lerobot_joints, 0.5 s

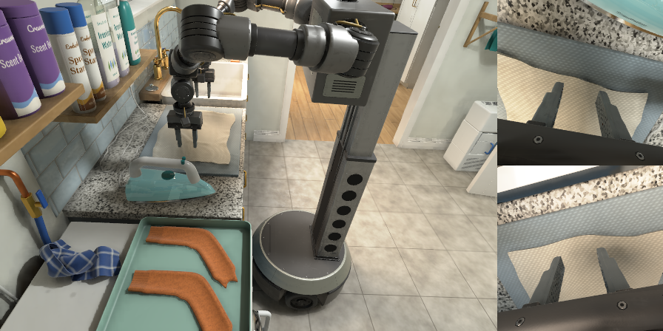R joints 98 24 -126 88 -58 8 60, 567 -246 104, 0 0 -100, -100 -6 0, 44. L joints 99 18 -127 93 -56 7 77, 544 181 105, 0 0 -100, 100 5 0, 44. Torso joints 849. Base. Camera 300 1041 681, 2 -80 -61, -100 -6 5
{"right_j1.pos": 98.1, "right_j2.pos": 24.5, "right_j3.pos": -125.9, "right_j4.pos": 87.7, "right_j5.pos": -57.8, "right_j6.pos": 8.5, "right_j7.pos": 60.1, "right_grip.pos": 40, "left_j1.pos": 99.3, "left_j2.pos": 17.5, "left_j3.pos": -126.8, "left_j4.pos": 92.7, "left_j5.pos": -55.7, "left_j6.pos": 7.3, "left_j7.pos": 77.4, "left_grip.pos": 40, "t1.pos": 849.2, "forward.pos": 0.0, "left.pos": 0.0, "turn_left.pos": 0.0}

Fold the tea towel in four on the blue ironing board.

{"right_j1.pos": 90.4, "right_j2.pos": 21.2, "right_j3.pos": -126.4, "right_j4.pos": 80.8, "right_j5.pos": -54.2, "right_j6.pos": 5.6, "right_j7.pos": 58.1, "right_grip.pos": 40, "left_j1.pos": 91.0, "left_j2.pos": 13.2, "left_j3.pos": -127.3, "left_j4.pos": 84.9, "left_j5.pos": -53.1, "left_j6.pos": 4.2, "left_j7.pos": 76.5, "left_grip.pos": 40, "t1.pos": 849.3, "forward.pos": 0.0, "left.pos": 0.0, "turn_left.pos": 0.0}
